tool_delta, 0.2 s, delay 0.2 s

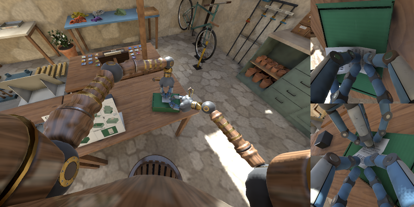R 137 698 498, -72 47 51, 42 88 -21, 19, tips 0 -19 178, 19 0 177, 0 19 178, -19 0 177. L 93 726 583, -2 94 -34, -68 24 70, 15, tips 0 17 178, 17 0 179, 0 -17 179, -18 1 179. Base. Camera 1626, 0 83 56, 100 0 0

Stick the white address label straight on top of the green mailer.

R495504483500500500505t500497502i505500502m500503502r497500502 L500502505500500500510t500510505i500500500m500500500r496499502 B500500500
